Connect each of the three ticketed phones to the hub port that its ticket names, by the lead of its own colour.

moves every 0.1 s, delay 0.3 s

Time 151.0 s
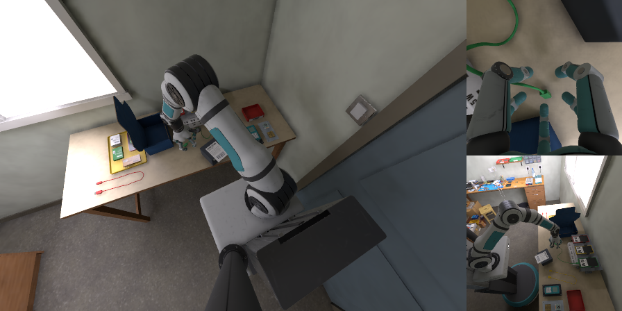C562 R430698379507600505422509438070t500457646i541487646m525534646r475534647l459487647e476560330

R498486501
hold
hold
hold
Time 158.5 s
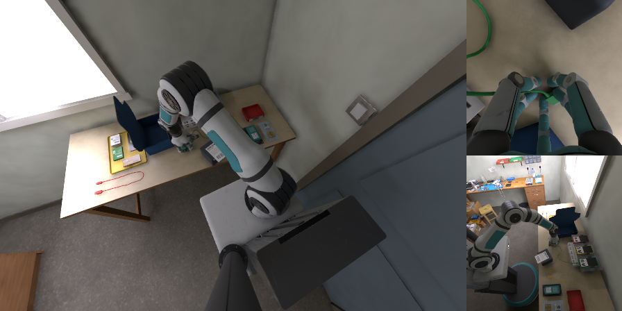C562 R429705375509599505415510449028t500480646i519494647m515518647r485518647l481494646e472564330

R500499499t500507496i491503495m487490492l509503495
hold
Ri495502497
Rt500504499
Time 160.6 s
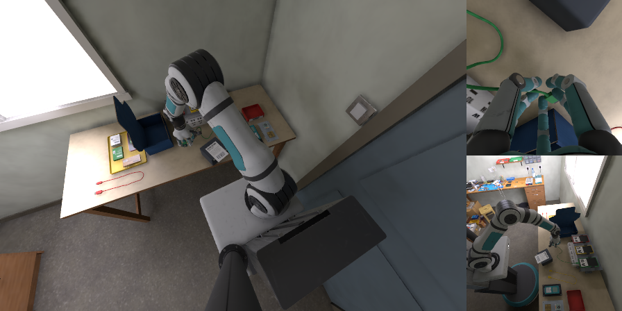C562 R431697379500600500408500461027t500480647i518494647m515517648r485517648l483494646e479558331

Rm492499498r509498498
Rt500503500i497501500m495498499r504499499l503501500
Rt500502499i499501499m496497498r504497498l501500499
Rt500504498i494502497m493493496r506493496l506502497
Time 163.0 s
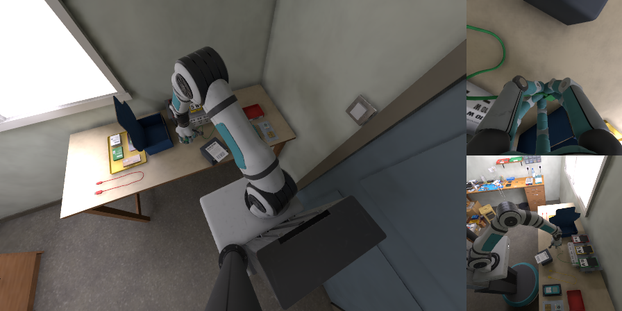C562 R433698383494600498403493478015t500488644i509498642m514510645r486511645l491498643e482558334

R501498500
Re501502498
Re503504497
Re503505496
Re504506495
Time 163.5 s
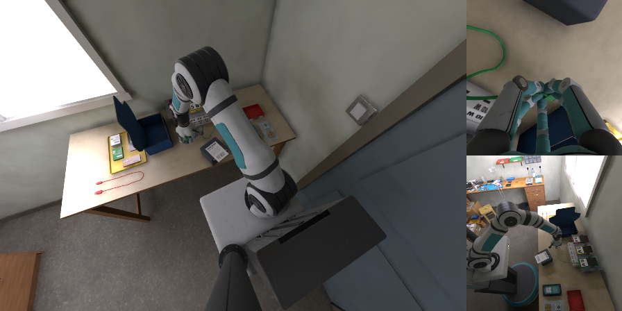C562 R433697383493600498403493478015t500488644i509498642m514510645r486511645l491498643e482558334

Re505507494
R502498499e506508494
Re506509493
Re506511493
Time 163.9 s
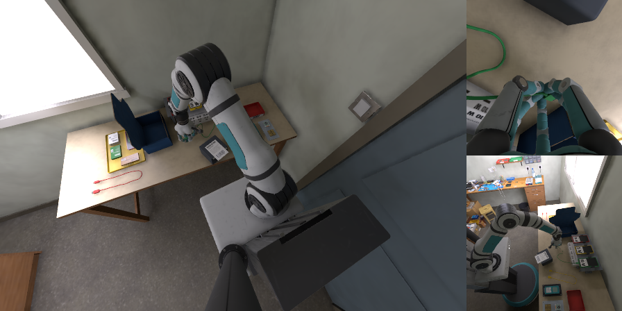C562 R433691383493600498403493478015t500488644i509498642m514510645r486511645l491498643e484554331

Re506512493
Re506512493
Re506512493
Re506512493
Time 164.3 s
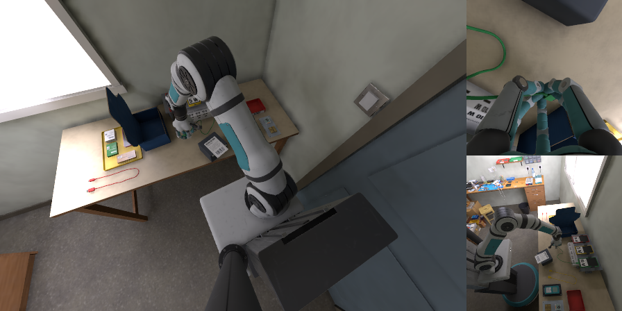C562 R433682383493600498403493478015t500488644i509498642m514510645r486511645l491498643e487550328

Re506513493
Re506514493
R501499500e505513494
Re504511495
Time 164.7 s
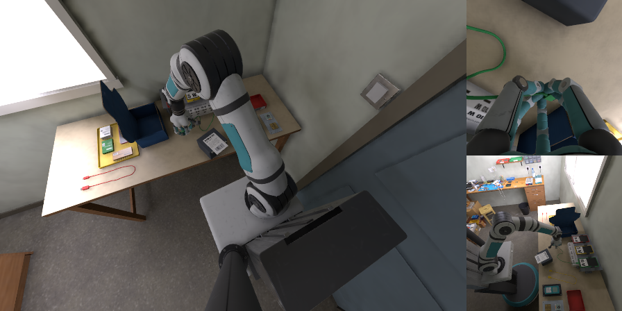C562 R433674383493600498403493478015t500488644i509498642m514510645r486511645l491498643e490546325

Re503509496
Re503508497
R501500499
Re501505499
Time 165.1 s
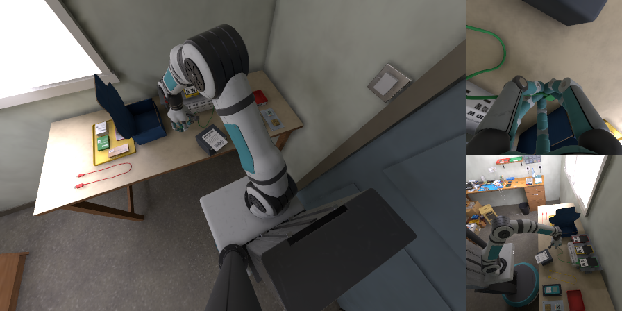C562 R433667383493600498403493478015t500488644i509498642m514510645r486511645l491498643e492543323

hold
hold
hold
hold
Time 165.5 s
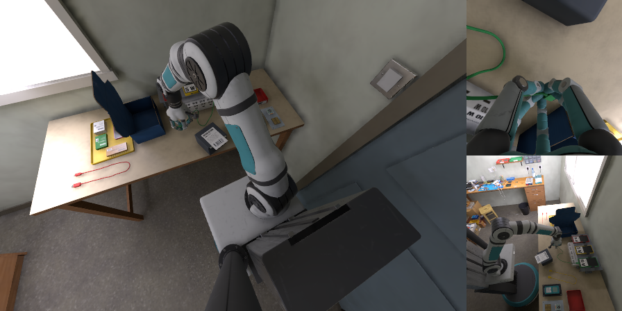C562 R433664382494600498403493478015t500488644i509498642m514510645r486511645l491498643e493542321

R505499504500507502500
R508499508500514504500
R511499510499518504500
R512499510499519504500
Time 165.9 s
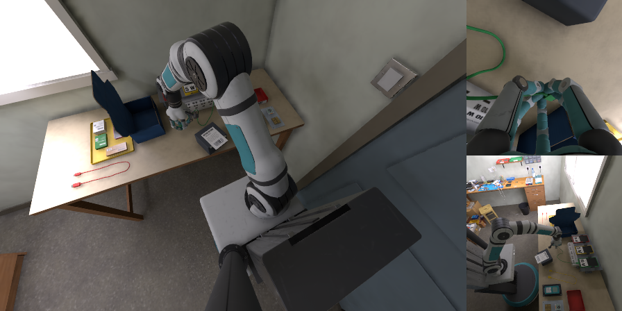C562 R433664383493600498402492481015t500488644i509498642m514510645r486511645l491498643e493542322

R511498511500520505500
R511498511501520505500
R511499510501520505500
R511500510502520505500
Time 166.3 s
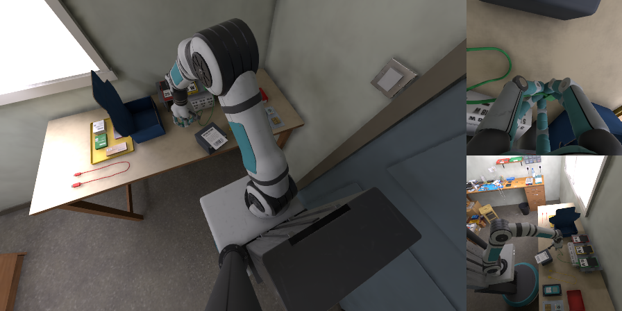C562 R437664387487599500401487506015t500488644i509498642m514510645r486511645l491498643e496542322

R511501509502520505500
R511500509502520505500
R511501509502520505500
R510502508503519505500
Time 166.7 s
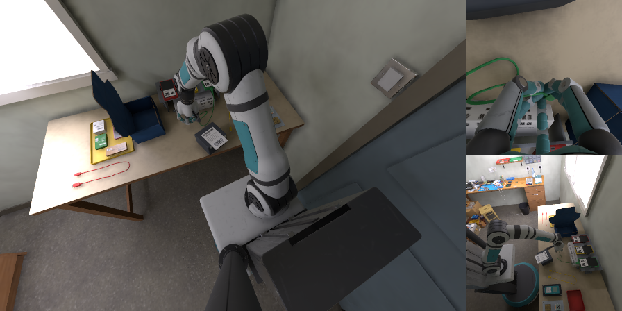C562 R441664392480598507408479534015t500488644i509498642m514510645r486511645l491498643e499540322

R510503508503519505500
R510503508503520505500
R510504507504520505500
R509505506505519505500
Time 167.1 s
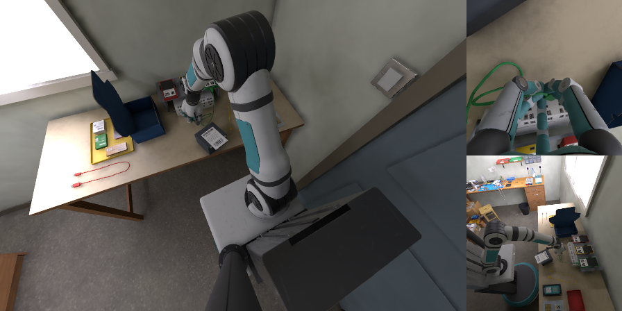C562 R445665397476596518426470561015t500488644i509498642m514510645r486511645l491498643e502538321

R509505506505519505500
R509505507504519504500
R508505506504517503500
R507504506504515502500
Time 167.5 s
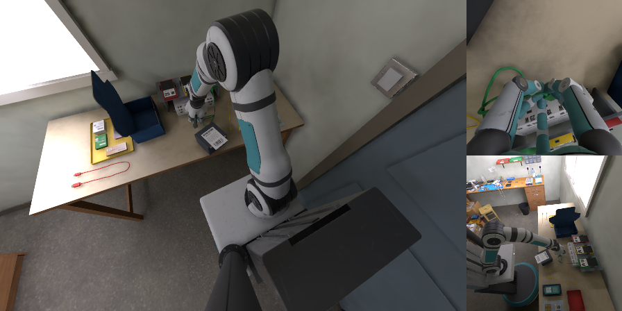C562 R448667400476593529447462576015t500488644i509498642m514510645r486511645l491498643e503538320

R505504506503511502500
R502505507502507501500
R501504506501504501500
hold
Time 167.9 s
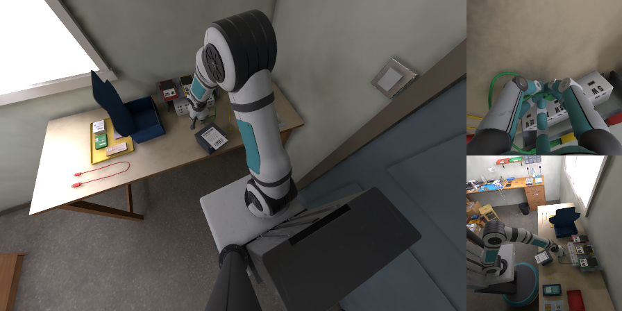C562 R451669403481590540468456584015t500488644i509498642m514510645r486511645l491498643e502538321

hold
hold
hold
hold
R500499503
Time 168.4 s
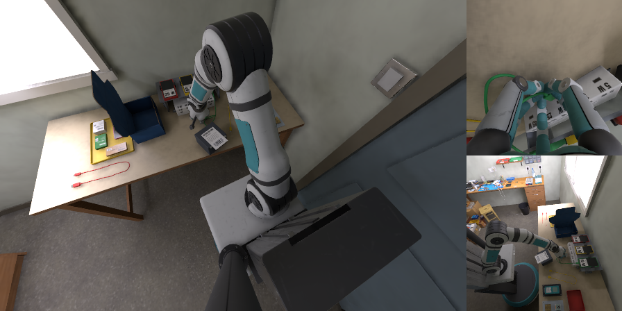C562 R451670405482589541472455585015t500488644i509498642m514510645r486511645l491498643e501539322

R499499507
R498499508
R498499507
R499499504
hold
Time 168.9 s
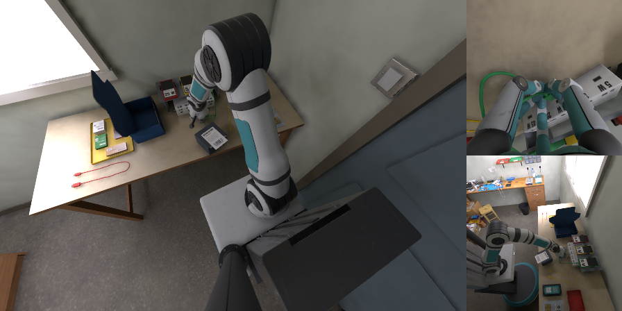C562 R450671407482589541472455585015t500488644i509498642m514510645r486511645l491498643e501540323

hold
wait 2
R501498501
R500498502
R500498502
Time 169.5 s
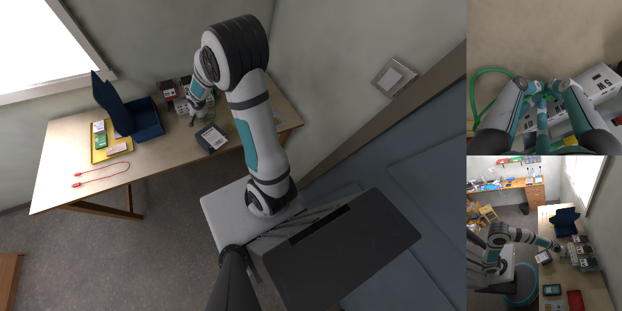C562 R450671408482589541472455585015t500488644i509498642m514510645r486511645l491498643e500541324

R500498502
hold
hold
hold
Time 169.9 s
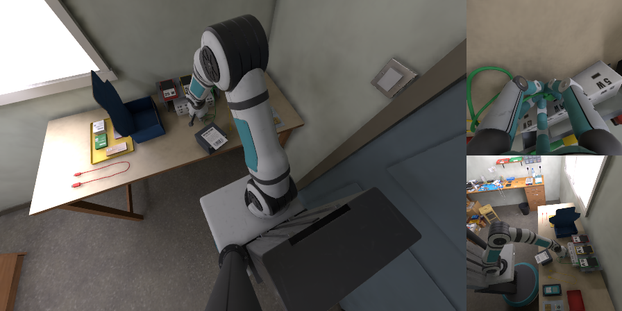C562 R449670409482589541472455585015t500488644i509498642m514510645r486511645l491498643e500541324

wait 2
R501498500
hold
R501498501
R500499501
R500499502
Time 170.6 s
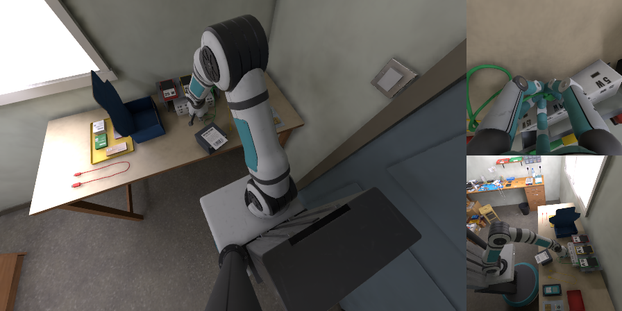C562 R449670410482589541472455585015t500488644i509498642m514510645r486511645l491498643e500541324

R500499502
R500499502
R500499503
hold
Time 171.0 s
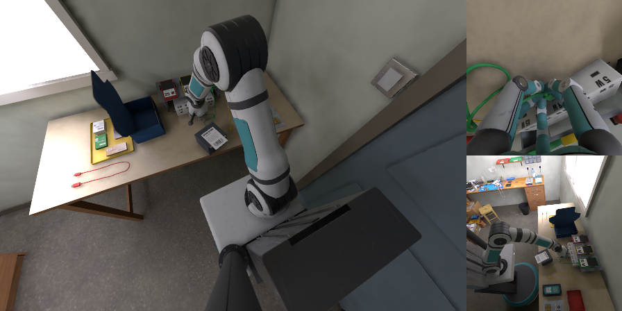C562 R449670410482589541472455585015t500488644i508497642m514509645r486510645l492497643e500541325

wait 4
Rt500505498i494502497m487493494r512493494l507502496
R500499502t500506497i494503496m487493493r512493493
R500499503i493503496
R500499504m487493493l508503495
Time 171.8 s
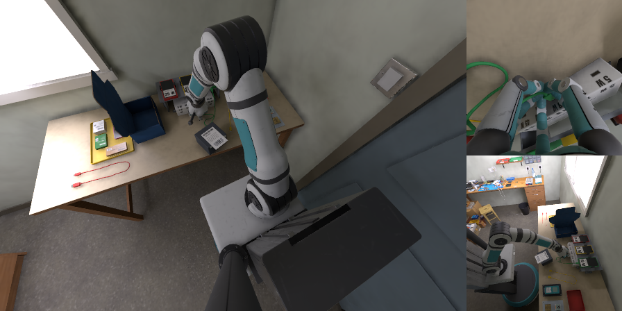C562 R449670411482589541472455585015t500488644i508497642m514509645r486509645l492497643e500542325

R499499504
R499498505
R498498505
R498498505
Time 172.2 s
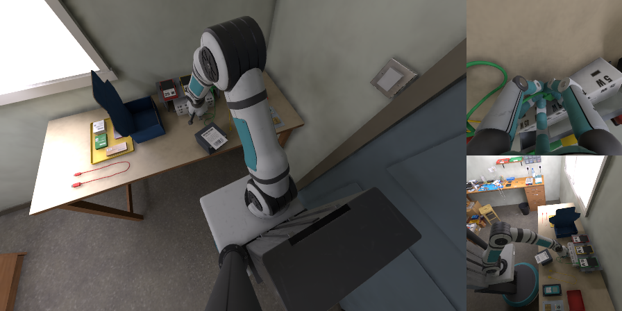C562 R448670412482589541472455585014t500488644i508496642m514508645r486509645l492497643e499542326

R499499504
hold
hold
hold
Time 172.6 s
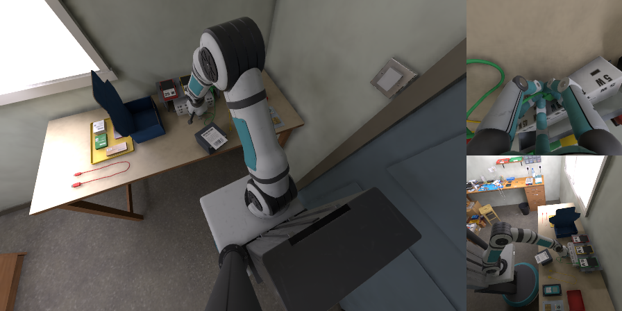C562 R448670413482589541472455585014t500488644i508496642m514508645r486508644l492496643e499542327

R500498504
R499498505
R499498505
R499498506501500500500
R498498507
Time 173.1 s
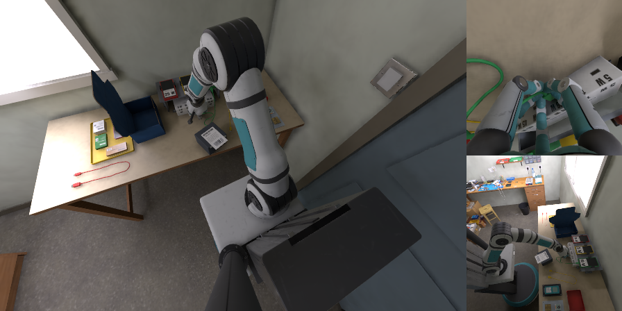C562 R448670413482589541472455585013t500488644i508495642m514507645r486508644l492496643e499543327

R498498508
hold
hold
hold
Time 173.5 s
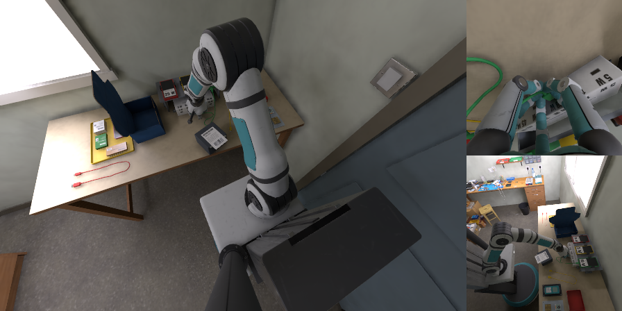C562 R448670414482589541471455585013t500487644i508495642m514507644r486507644l492495643e499543327

R498498508
hold
R499498506
R500498503
R501499500
R502499497
R503498496
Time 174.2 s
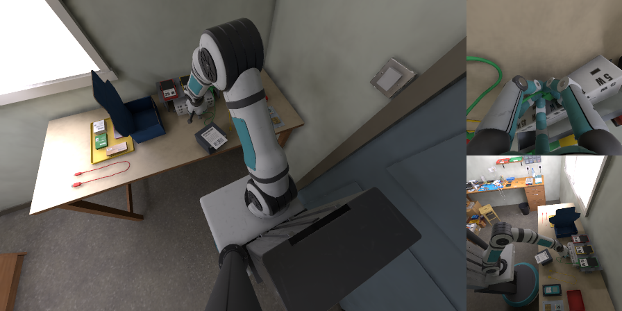C562 R448670414482589541471455585013t500487645i508494642m514506644r486507644l492495643e499543327

R503498495
Rr512494494
hold
Rt500506497
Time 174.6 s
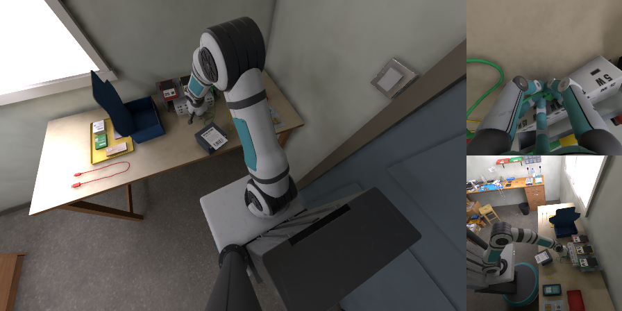C562 R448670412482589542471455584014t500488644i508497642m514508645r486508644l492497642e499542325

hold
Rr513492493
Ri493502496
Rm489490492r511491493
R502500498500499498500t500500499i500500499m493496496r507496496l501500499
R501500499501498497500t500488501i513496502m501507499r499507499l488495502
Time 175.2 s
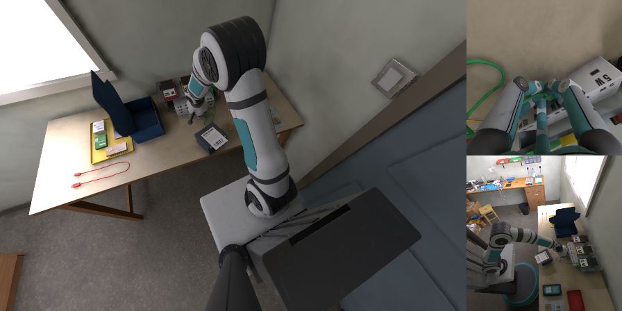C562 R448670412482589542472454584014t500489644i508498642m514509646r486510645l492498643e500542325

R501500499501498497500t500481502i521493504m506514501r494514501l479493504
R502499499t500483502i521493504m507515501r493515501l479493504
R502498498499500500500m504515502r495515502
R502499497498500500500t500494501i506498501m501508501r499508501
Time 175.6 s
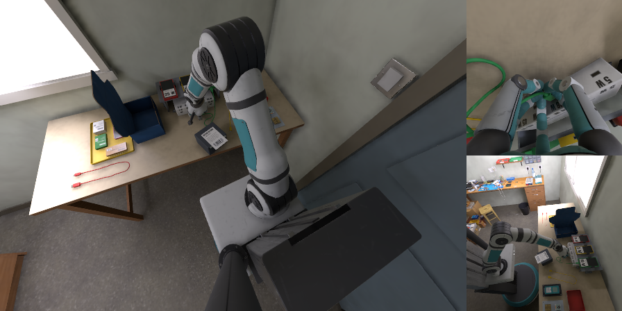C562 R448670412484589542468455583027t500479645i517495644m516514645r484514645l484494644e499542325

R502499499498500499500t500494502m500506501r500507502
R502498499497500498500t500494502m500504501
R502497498495500498500t500494502m499504501r501505501
R502497498494500498500t500494502m499504501
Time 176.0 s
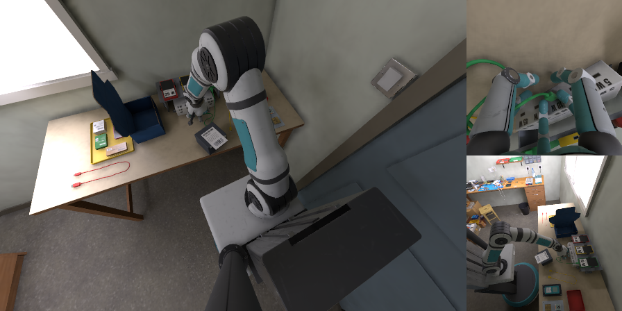C562 R449670411485590541468457584045t500471645i530490646m519524646r480524646l470490647e499542325

R502495498493500498500
R502492497491500497500t500498500m500502500
R502487497489500496500t500502499
R503482496486500495500t500503499m500498499r500499500
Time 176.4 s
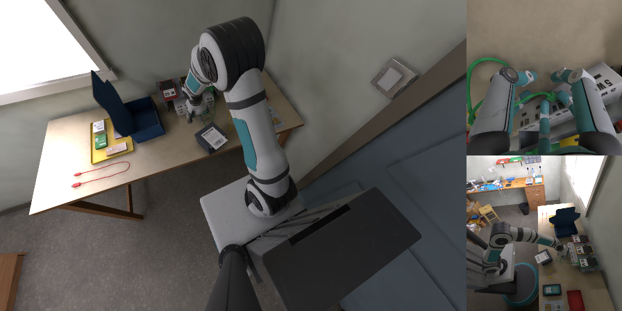C562 R449669410488594533467465587052t500465648i530490646m519528647r481528647l470490647e499542326

R503478495485500494500r500497500
R502476496486500494500t500502500
R502475497488500496500
R502478498490500497500m500499500
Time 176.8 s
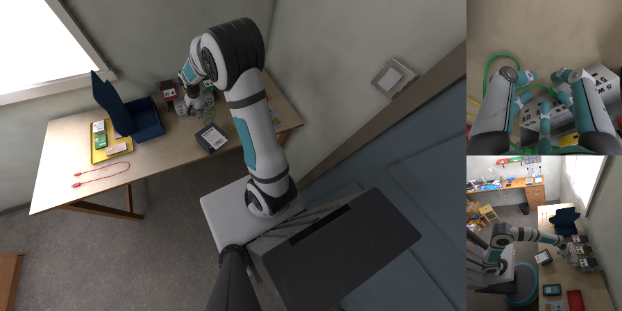C562 R450662408495599514465485592050t500467647i530490646m519527647r481528647l470490647e499543327

R502486498494500498500
R501495499
hold
hold
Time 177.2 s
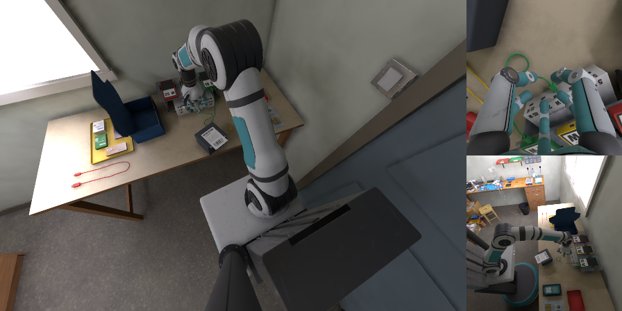C562 R450654406500600500464500593048t500468647i530490646m519526646r482526647l470490647e499544329

hold
hold
hold
R501500500
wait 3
R502506499503500501500t500504500i497501500m499498500r502496500l503501500
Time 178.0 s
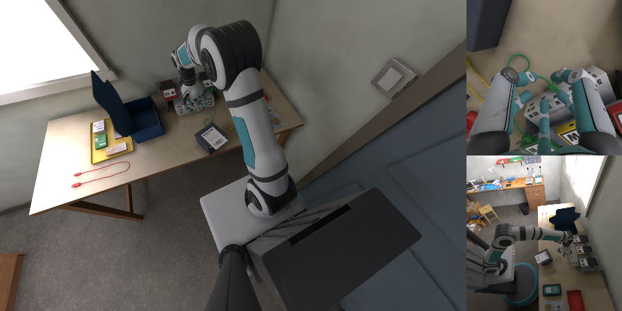C562 R450654406500600500464500593048t500468647i530490646m519526646r482526647l470490647e499545329

R502514499507500503500t500506500i496501500m498496500r503495500l505502500
R501518499508500503500i496502500
R501517499508500503500i496501500m497496500l504501500
R501516499507500503500t500504499i496501499m497497499r503496498l504501499
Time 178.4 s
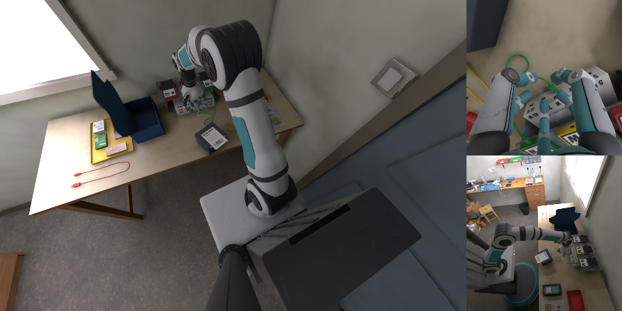C562 R450656406499600503464497593045t500470647i529491647m518525646r482524647l471490647e499544329

R501514499506500503500t500500499i499500500m499499500r500499500l501500500
R501512499t500499500
R501510499502500501500
R501508500501500500500r500501500
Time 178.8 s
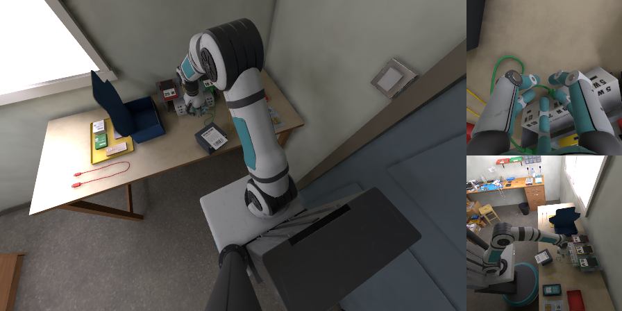C562 R450664407494599515465484592034t500476646i524492646m515521646r485520646l476492646e499543327

R501507500t500501500i499501500m500499500r502499500l501501500
R501504500t500505500i496502500m497496500r504496500l505502500
R501501500t500508500i492503500m495494500r505493500l508503500
R501499501t500510500i490503500m494492500r503495500l510503500
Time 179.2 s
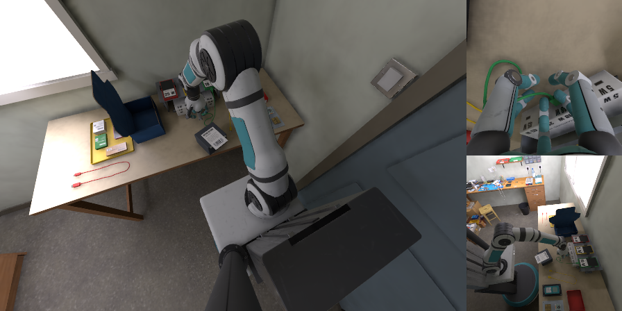C562 R450668407494598517465482592036t500474647i525492646m515521646r485521647l475492647e498544328

R500498502t500505500i495501500m497496500r503495500l505502500
R500498503t500505500i495501500m497496500r503496500l505501500
R500498503t500502499i497501498m498498498r502497498l504501498
R500499503t500506497i492503496m495493496r505493496l508503496
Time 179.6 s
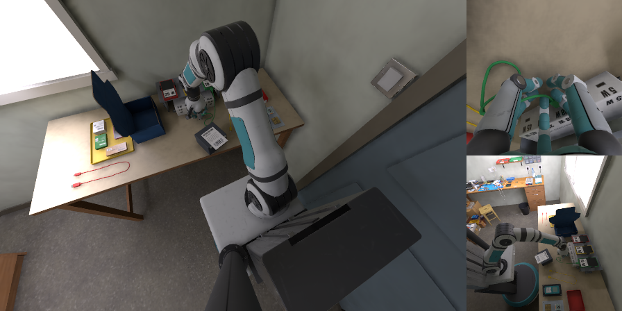C562 R450669407494598516465483592019t500483647i516495647m510515647r489515647l484495647e498545329

R500499503t500509495i487504493m492489493r508490493l513504493
R500498503t500510495i487504493m491489493r510489492l513504492
R500498503
R500498503
